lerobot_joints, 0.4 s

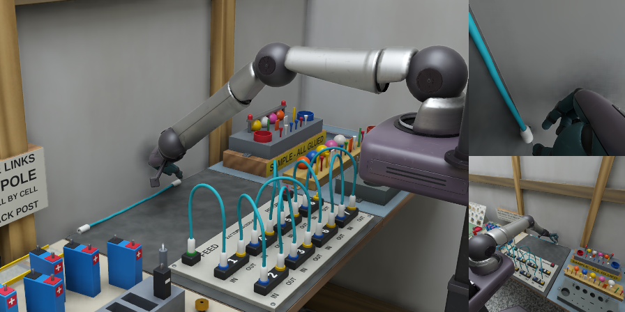R joints -2 94 8 37 87 -42 -124, 784 -81 41, -1 -72 -70, 100 -1 0, 11, tips 15 28 124, 16 65 126, 6 43 74, -10 40 66, -21 39 60. Torso joints 887. Base. Camera -260 1218 714, 51 -79 -35, -83 -55 3
{"j1.pos": -2.5, "j2.pos": 94.1, "j3.pos": 8.5, "j4.pos": 37.3, "j5.pos": 87.1, "j6.pos": -42.4, "j7.pos": -124.1, "grip.pos": 12, "thumb_x.pos": 15.4, "thumb_y.pos": 27.9, "thumb_z.pos": 124.5, "index_x.pos": 15.5, "index_y.pos": 65.4, "index_z.pos": 125.5, "middle_x.pos": 6.4, "middle_y.pos": 43.3, "middle_z.pos": 74.2, "ring_x.pos": -9.6, "ring_y.pos": 40.2, "ring_z.pos": 65.9, "little_x.pos": -21.3, "little_y.pos": 39.3, "little_z.pos": 59.7, "t1.pos": 887.0, "forward.pos": 0.0, "left.pos": 0.0, "turn_left.pos": 0.0}

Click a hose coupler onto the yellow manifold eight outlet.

{"j1.pos": -2.6, "j2.pos": 97.2, "j3.pos": 8.5, "j4.pos": 33.2, "j5.pos": 87.1, "j6.pos": -42.5, "j7.pos": -125.3, "grip.pos": 12, "thumb_x.pos": 15.3, "thumb_y.pos": 28.0, "thumb_z.pos": 124.5, "index_x.pos": 15.4, "index_y.pos": 64.3, "index_z.pos": 125.3, "middle_x.pos": 6.3, "middle_y.pos": 43.4, "middle_z.pos": 74.4, "ring_x.pos": -9.6, "ring_y.pos": 40.2, "ring_z.pos": 66.1, "little_x.pos": -20.7, "little_y.pos": 39.6, "little_z.pos": 59.2, "t1.pos": 886.9, "forward.pos": -0.2, "left.pos": 0.0, "turn_left.pos": 0.0}
